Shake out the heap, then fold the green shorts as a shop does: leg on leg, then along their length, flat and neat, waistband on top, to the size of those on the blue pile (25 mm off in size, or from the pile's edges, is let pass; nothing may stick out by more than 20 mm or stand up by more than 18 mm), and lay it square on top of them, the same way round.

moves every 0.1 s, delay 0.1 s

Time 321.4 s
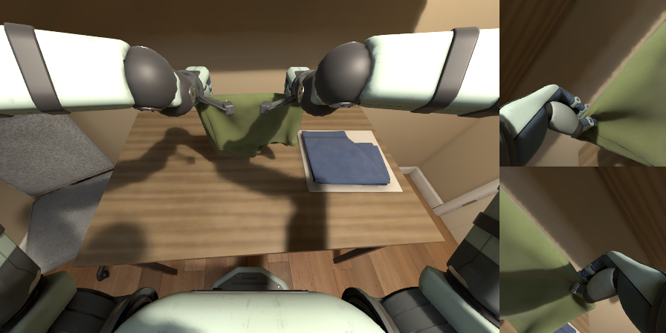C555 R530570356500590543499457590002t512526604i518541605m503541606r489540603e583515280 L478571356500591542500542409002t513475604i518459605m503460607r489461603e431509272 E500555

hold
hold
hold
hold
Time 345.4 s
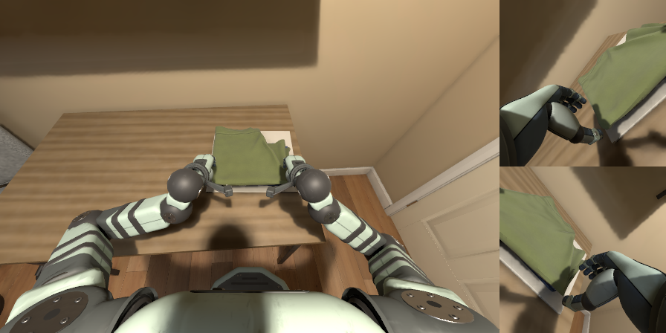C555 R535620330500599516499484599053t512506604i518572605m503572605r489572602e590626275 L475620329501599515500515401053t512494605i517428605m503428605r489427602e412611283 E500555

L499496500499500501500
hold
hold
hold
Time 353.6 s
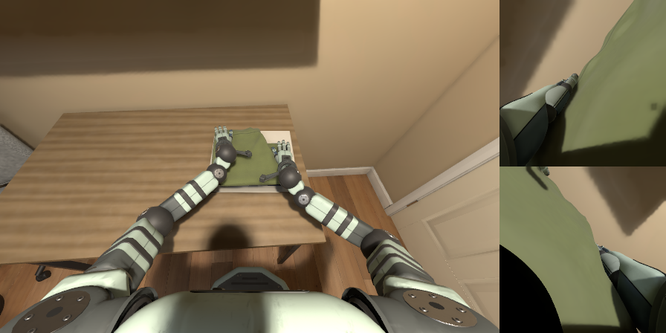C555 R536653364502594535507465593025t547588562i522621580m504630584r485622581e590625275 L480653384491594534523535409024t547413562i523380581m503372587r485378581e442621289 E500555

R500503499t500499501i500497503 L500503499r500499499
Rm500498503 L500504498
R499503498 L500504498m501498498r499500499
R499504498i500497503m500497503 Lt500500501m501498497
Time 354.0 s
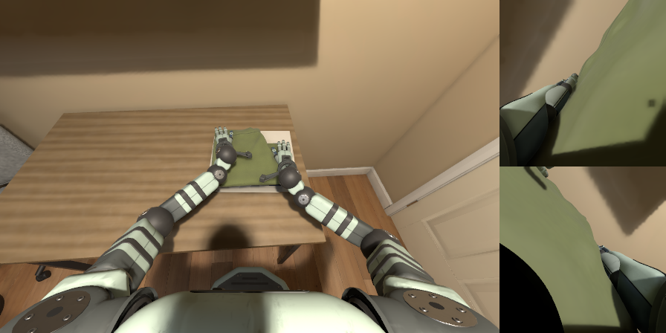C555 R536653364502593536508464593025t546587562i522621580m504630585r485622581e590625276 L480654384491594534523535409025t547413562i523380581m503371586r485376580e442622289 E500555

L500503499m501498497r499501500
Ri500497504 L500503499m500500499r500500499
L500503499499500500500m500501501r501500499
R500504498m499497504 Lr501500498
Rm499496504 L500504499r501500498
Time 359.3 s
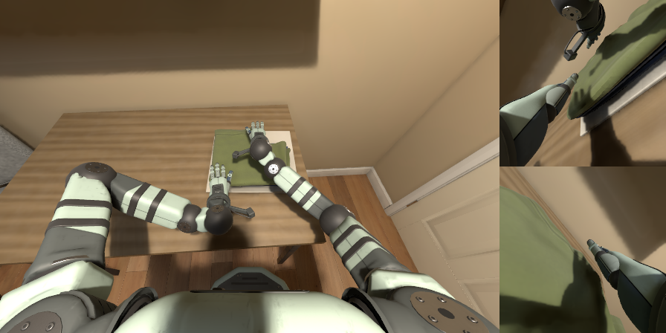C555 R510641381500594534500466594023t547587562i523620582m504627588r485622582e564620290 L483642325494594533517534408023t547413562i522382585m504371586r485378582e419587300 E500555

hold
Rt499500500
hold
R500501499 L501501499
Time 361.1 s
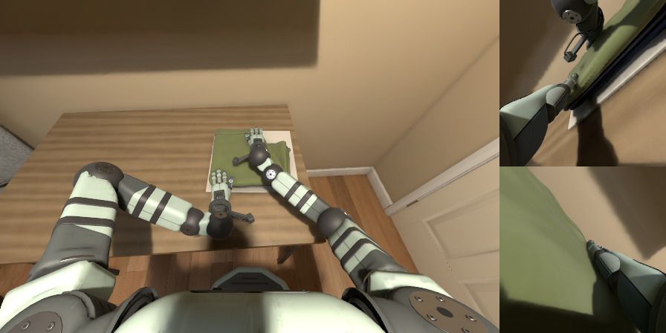C555 R509650381500594534499466594024t546587562i522620582m503628587r485622582e563622289 L483650324494594533517534407023t547413562i522382585m504371586r485378582e422588301 E500555

R500502499 L501502499i501496492
R500503499 L501502499i501498495
R501503499m500502497 L500502499i500500499
R501504499m500503496 L500503499i500502503
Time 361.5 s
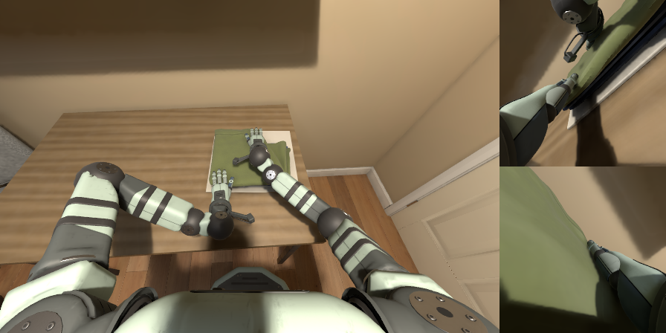C555 R509650381499594534499466594024t546587562i522621581m503627588r485622582e563622289 L483651324494594534517534407025t547413562i523379578m504371585r485378582e422588302 E500555

L500503499
R501503499m500502496 L500503499i500501502
R501503500m501502496 L500503500
R501503500m501502496 Li499501502r500501500
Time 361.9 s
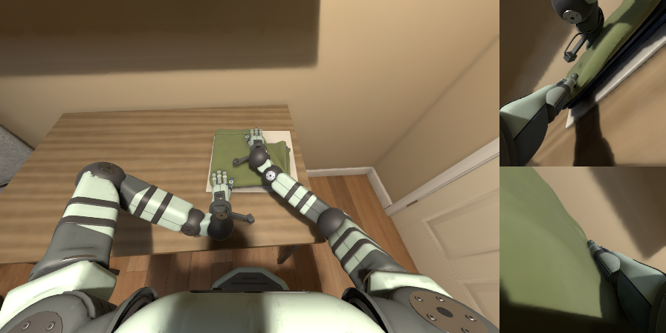C555 R509651381499594535499465594025t546587562i522622580m503629586r485622582e563622289 L483652325494594534517534408025t547412562i523379580m504370584r485378581e423588302 E500555

R501503500i500498502m501502495 Lm500501502
R501504499m500502495 L500502500
Rm500502494 L500503499m500502503r500501501
R500503499i500497503m500502494 Li500502502
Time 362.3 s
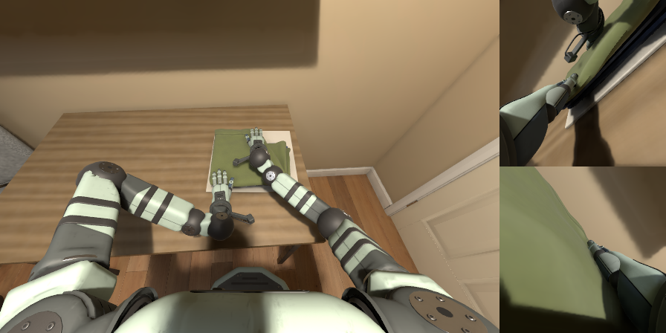C555 R510652382499594535499465594026t546587562i523622579m504631583r485622582e563623289 L483652325494594534516535408026t547412562i522378580m503370584r485378581e423588302 E500555

R500503499i500496504m500500497 Lt500501501i500503503m500503503r500501502
R501504499t500500501i500496505m500499502 L500503499
Ri500496505m500498505 Lr500502502
Ri500495506 Lm500503503r500502502
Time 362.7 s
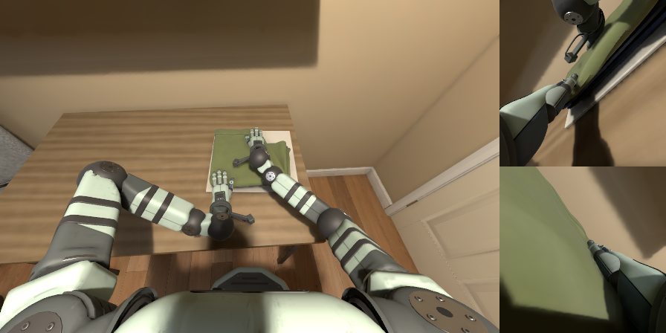C555 R509652382499594535499465594027t547587562i523623578m504631581r485622581e563623289 L483653325494594535517535408026t546413562i522379580m503370584r485378581e423588303 E500555

R500504499m500498504 Li500503504m501503504
Rt501500500i499494507m500498503 Lm501504504
R501505499 Li500504504r500502502
R501505499t502499500i500493508 L500504499
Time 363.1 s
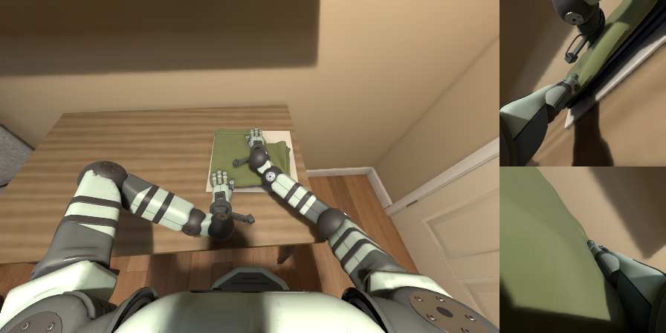C555 R509652382499593536499464593026t547587562i522622579m504630584r485622582e563623289 L483652325494594535517535408026t546413563i522379581m504370585r485378581e423588303 E500555

Rt498500501m500497502 Lt501500500i500504504m500504504r500502502
Rt499500501m500497503 L500503498m500504505
Ri500493508 Lr500502503
Ri500492508
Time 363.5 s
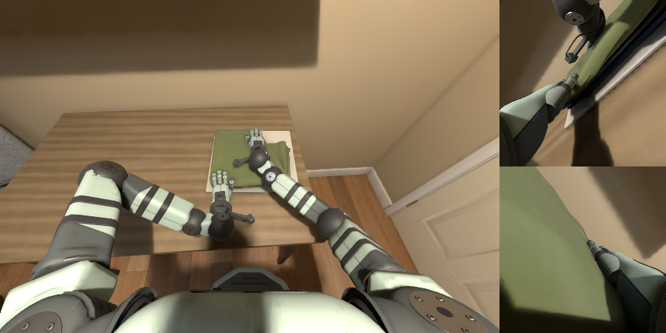C555 R509652382499593536499464593026t547587563i522622580m504629585r485622582e563623289 L483652325494593535517536408025t547413562i522379581m504371585r485378581e424588303 E500555

Li500504505
Rt501500500i500492508
R501502498 L500500498
R501496498i500492509 L500494498
R501489499t498501500 L500488499m501504504
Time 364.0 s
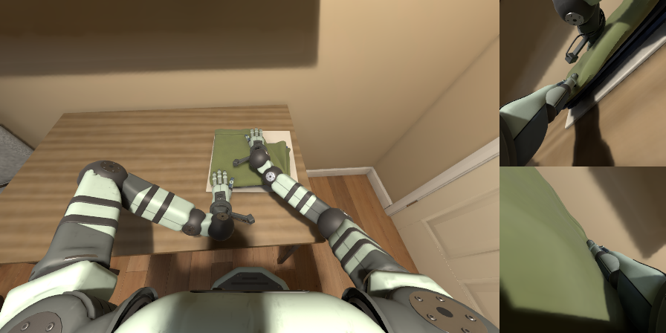C555 R509651382499593536499464593025t548587563i523621581m504628586r485622582e564622289 L483652325494594535516535408024t547413562i522380582m504372586r485379583e423587302 E500555

R500481498 L500482498499500499500r500499500
R501478497t499500500m500501499 L502483497500501499500i500500499m500499500r500499498
R504480497i499500500 L505489498500503500500i500497497m499497497
R509484495499500499500i500505494 L510495499499504500500i500497496m499497497r500501500
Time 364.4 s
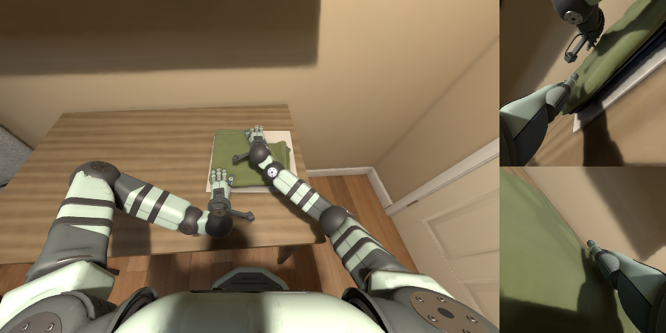C555 R510644381500594534499466594021t546587563i522614589m504628587r485622582e565621290 L484645324495594534515534407022t547413562i522383585m504373588r485380584e421586301 E500555

R514486493i500506493 L517497498499504500500r500501500
R520488490499501500500e511506491 L525497498500504500500r500497496
R525490487e514509487 L531498498500504500500
R525493487499500500500i500501499 L531499497499504500500
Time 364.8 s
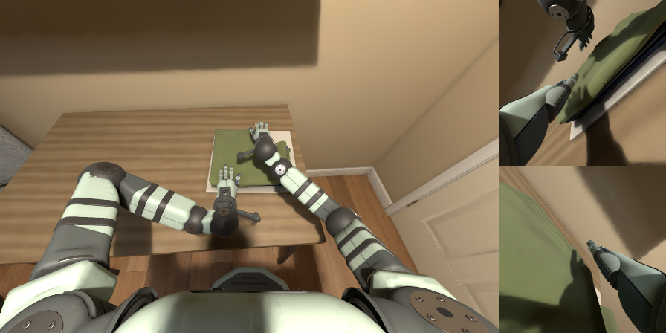C555 R517638377500594533500467594024t546587563i522620582m504628586r485622582e571623287 L492644324497594533510533406024t547413562i522380581m503371586r486382586e427590303 E500555

R520497489 L525499498499503500500
R513499492 L516499499500502500500
L507500499
R500499499 L501500499
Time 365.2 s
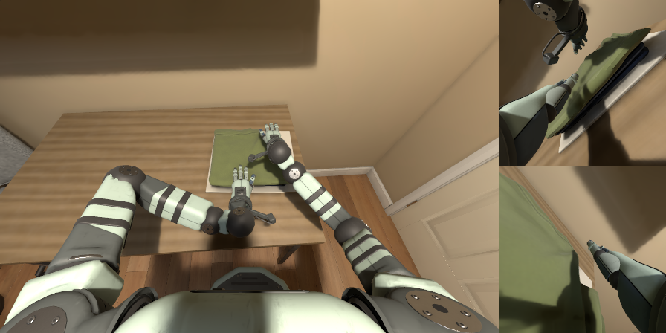C555 R524637374500595532499468595024t546587563i522620581m504628586r485622582e575625283 L501644324498595532506532406025t547413562i522380581m503371586r486381585e432594304 E500555

Lr500501500
Lr500498497
hold
hold
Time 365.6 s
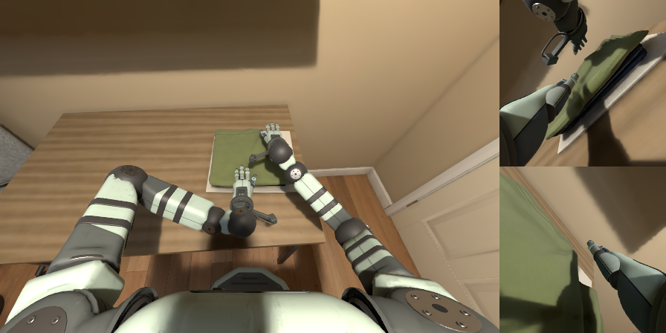C555 R525637374501595532499468595024t546587563i522620581m504628586r485622582e575625283 L502644324498595532506533406025t547413562i522380581m503371586r486381586e433594304 E500555

R499499499 L499500499
hold
hold
hold
L498506499
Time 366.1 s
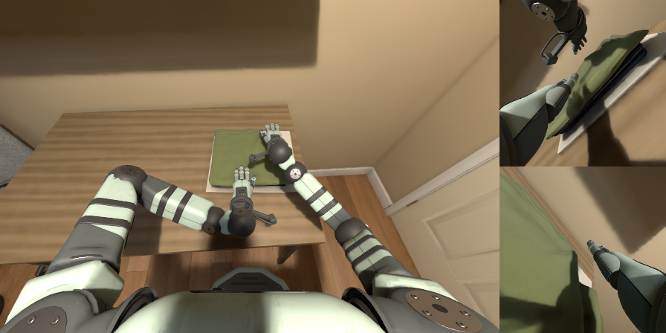C555 R524637374501595532499468595024t546587563i522620581m504628586r485622582e575625283 L501644324498595533506533406025t547413562i522380581m503371586r486381586e433594304 E500555

L496513498501500500500
L496515498502501500500
L497513498
L498508498
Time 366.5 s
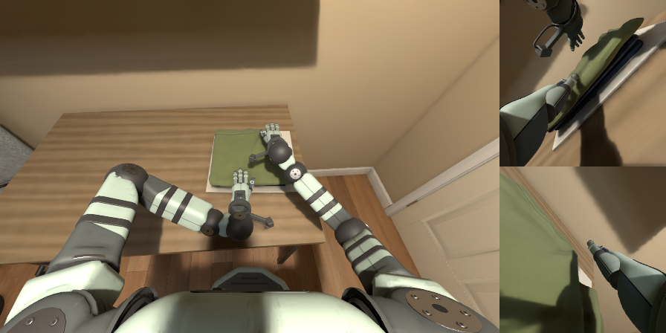C555 R524637374501595532499468595024t546587563i522620581m504628586r485622582e575625283 L500650323499594534505534406025t547413562i522380581m503371586r486381585e433592304 E500555

Lr499497496
Lr499500500
Lr498497496
Lr498500498
L499502499r498499497
Lr499499497
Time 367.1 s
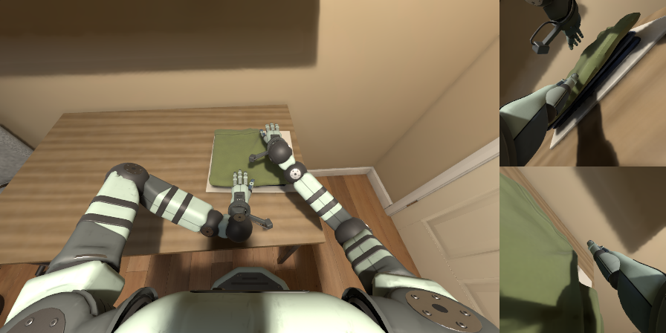C555 R524637374501595532499468595024t546587563i522620581m504628586r485622582e575625283 L499651323498594534505534406025t547413562i523380581m503371586r485380584e433592304 E500555

L500502499r499499496
L500502499r499499496
L499502499i500500501r499498493
L499502499t499500500m500501500r499498496
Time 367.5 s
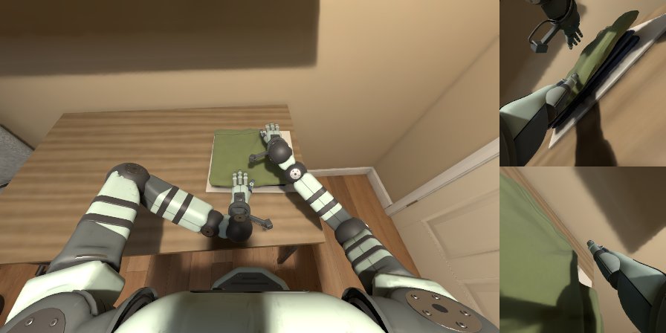C555 R524637374501595532499468595024t546587563i522620581m504628586r485622582e575625283 L500652323498594535505535406026t547413562i523379580m504370585r485378579e434592304 E500555

L499502500r500499499
L500502500m500502502r500501503
L500502499r501501504
L500502499m500503503r501502503
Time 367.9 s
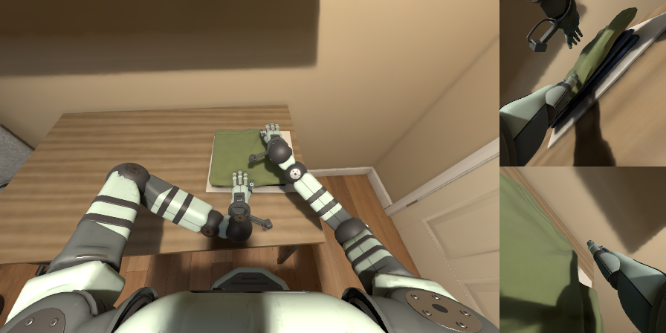C555 R524637374501595532499468595024t546587563i522620581m504628586r485622582e575625284 L500652324499594535505535406026t546413562i523378580m504369583r485377579e434592305 E500555

L499503499i499502502m500503504r501502504
Li499502503m500503504
Lt501500500i499503503m499504505
L500503499
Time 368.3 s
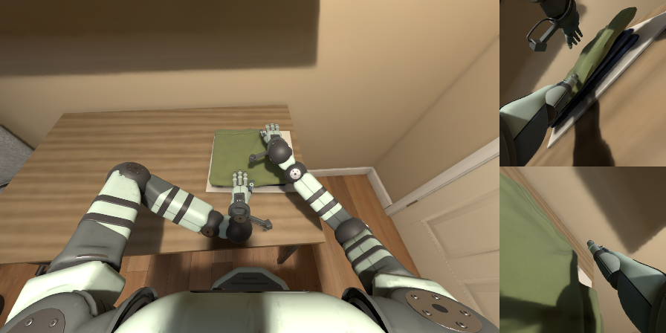C555 R524637374501595532499468595024t546587563i522620581m504628586r485622582e575625284 L499652324498593535505535407026t546413562i523378580m504370584r485377581e434592305 E500555

Lm499505505r500502502
hold
L499504499i500503504m499505505
Lr501503503
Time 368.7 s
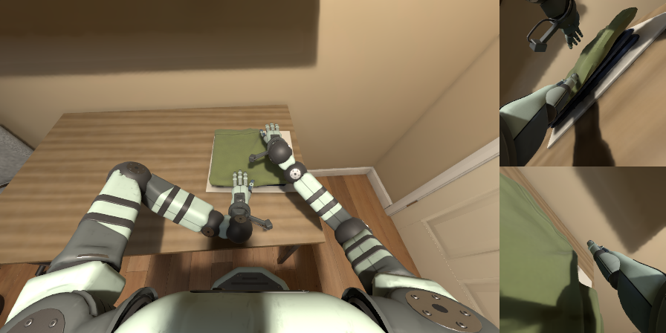C555 R524637374501595532499468595024t546587563i522620581m504628586r485622582e575625284 L499653324498593536505536407026t547413562i523379580m504370584r485377581e435592305 E500555

Lm499505506
Li499504504
Lm499506507r500503504
Li499504504
hold
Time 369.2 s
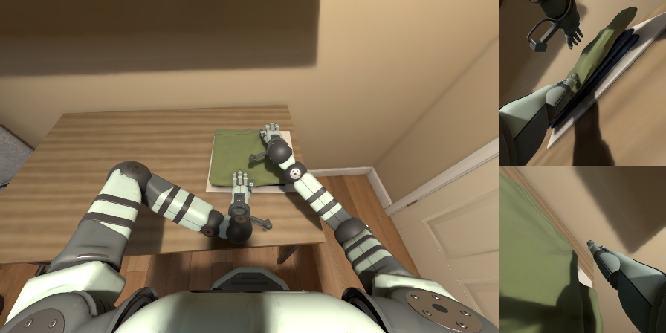C555 R524637374501595532499468595024t546587563i522620581m504628586r485622582e575625284 L499653324498593536505536407025t547413562i522379581m504370585r485378582e435592305 E500555

Lt500500501r501504504
L500499499500500500500
L500496499499500500500
L500493498496500500500t499500500m499505505
L499487496r500501501
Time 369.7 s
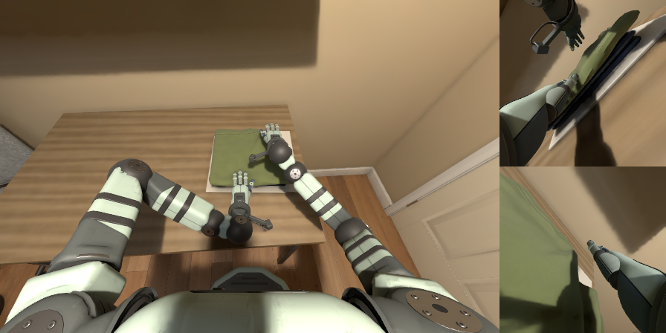C555 R524637374500595532499468595024t546587563i522620581m504628586r485622582e574625283 L499651324498593537505537407023t547413563i522382583m503373588r485381584e434591305 E500555

L500483497m500502502r500499499
L502487498499501500500t501500500i501498498m500499499r500498497
L506494498499502500500i501497497m501496496r500497497
R500500499 L514498499499503500500m501496495
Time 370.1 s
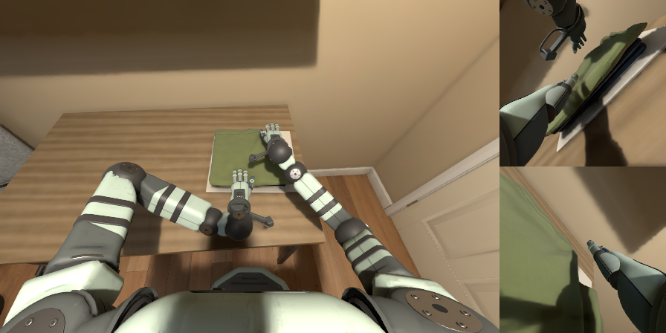C555 R524637374501595532499468595024t546587563i522620581m504628586r485622582e575625283 L500646323498594534504534406022t547413563i522381583m503375590r485380583e432592304 E500555

L521500498499504500500
L526500497500504500500m500498498
L527500498500504500500
L524501498499504500500
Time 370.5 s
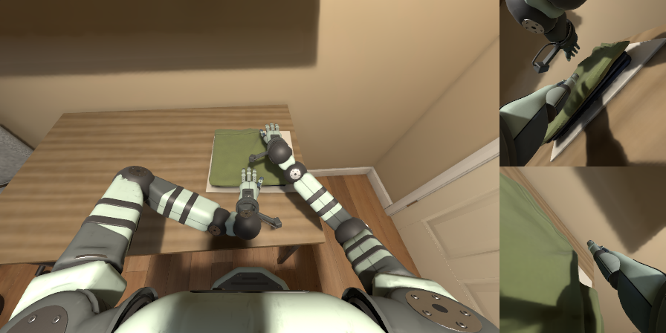C555 R524637374501595532499468595024t546587563i522620581m504628586r485622582e575625283 L510646323500594533498533406025t547413563i523380582m504371585r485378582e440597304 E500555

L519502498499504500500
L512507498
L507513499
L504514499
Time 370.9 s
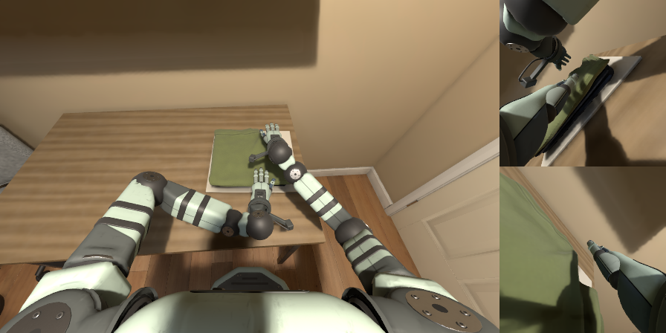C555 R524637374501595532499468595024t546587563i522620581m504628586r485622582e575625283 L517648322501595532494532405025t547413563i523380582m504371585r485378582e444601303 E500555

L502512499
L501507499
Lr500501501
Lm501503503r500502502
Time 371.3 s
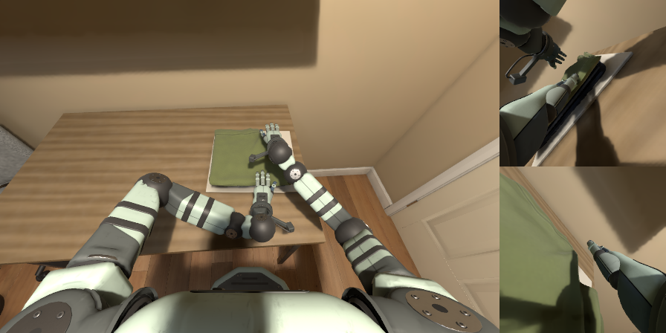C555 R524637374501595532499468595024t546587563i522620581m504628586r485622582e575625284 L518652323501594533495533406026t547413563i522378580m503369583r485377580e446601304 E500555

hold
Li501502502m501503504r500503503
Lm501503504
L499503499i501502503m501504505r501503503
Li501502503
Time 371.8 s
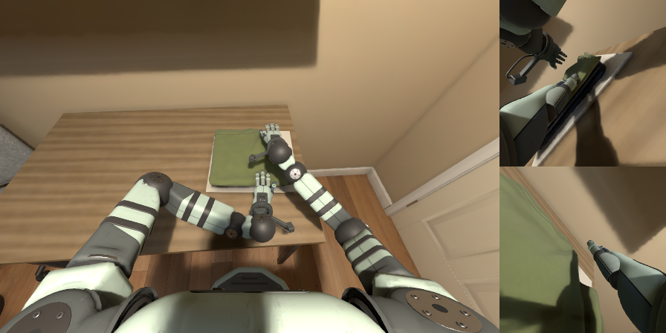C555 R524637374501595532499468595024t546587563i522620581m504628586r485622582e575625284 L518652323502594533495533406026t547413563i522379580m503370584r485378581e446601304 E500555

Li501503503m502504505r501503504
L500503499m502505505
L500504499
Li501503503
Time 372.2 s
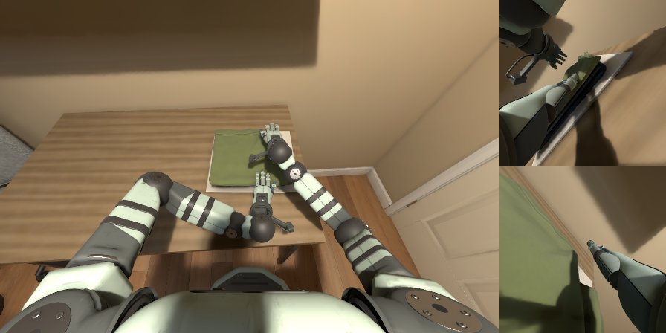C555 R524637374501595532499468595024t546587563i522620581m504628586r485622582e575625284 L518652323502594534495534406026t547413563i522379580m503370584r485378581e446600304 E500555

Lm502505505r500503504
Lm502505506
L499503499r501504504
Li501503504m502506506
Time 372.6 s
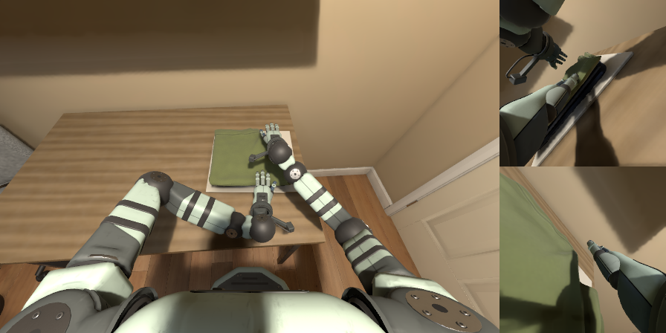C555 R524637374501595532499468595024t546587563i522620581m504628586r485622582e575625284 L518652323502594534495534406025t547413563i522379581m503370584r485377581e446600304 E500555

L500504499r500504504
Lm501505506
hold
hold
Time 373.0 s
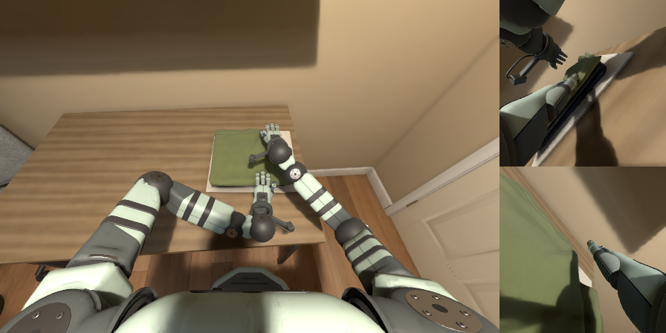C555 R524637374501595532499468595024t546587563i522620581m504628586r485622582e575625284 L518652323502594534495534406025t547413563i523379581m504371585r485378581e446600304 E500555

Lm502506506
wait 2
Lr500504504
L499503498
hold
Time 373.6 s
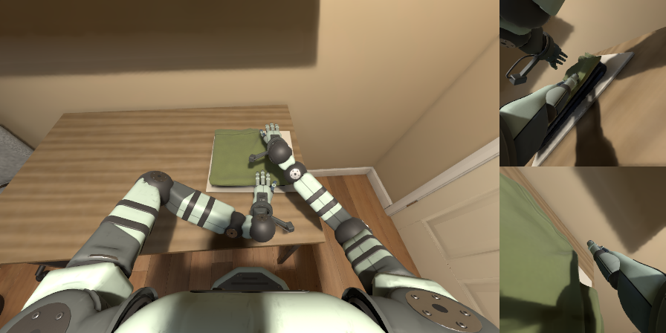C555 R524637374501595532499468595024t546587563i522620581m504628586r485622582e575625284 L518652323502594535495535406025t547413563i523380582m504371585r485379582e446600304 E500555

Lm502506506
L500504498r500503504
Li500503502
L500503498
L499496498
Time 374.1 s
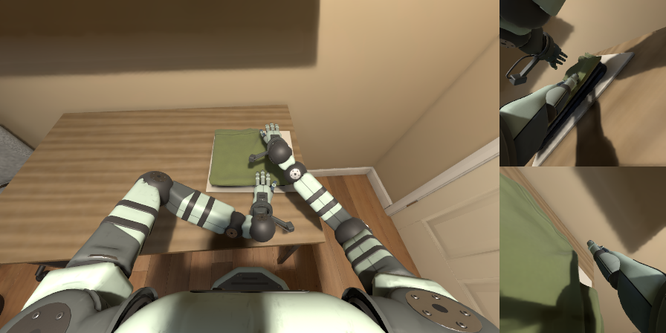C555 R524637374501595532499468595024t546587563i522620581m504628586r485622582e575625284 L518652324502594534495534406024t547413563i522380582m504371585r485378582e446600304 E500555

L499488498
L499483498i500502502r500502502
L497482496i500500501m501501502r500499499
R497499498 L490487491i500499499m499497497r500497497
